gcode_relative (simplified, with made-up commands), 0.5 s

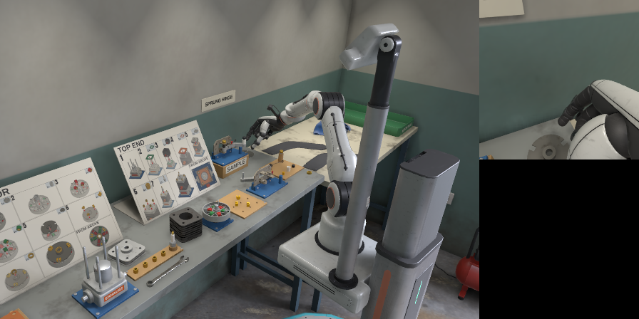R 800 -290 74, 28 51 -81, 87 -49 -1, 56, tips 21 13 177, 22 119 178, 9 62 106, -14 57 94, -30 55 84. Base. Camera -521 1084 875, 64 -63 -43, -68 -73 5

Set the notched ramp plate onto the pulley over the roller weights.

G91 G1 X16.0 Y8.8 Z-47.8 A0.3 B0.3 C-3.3 S56.0
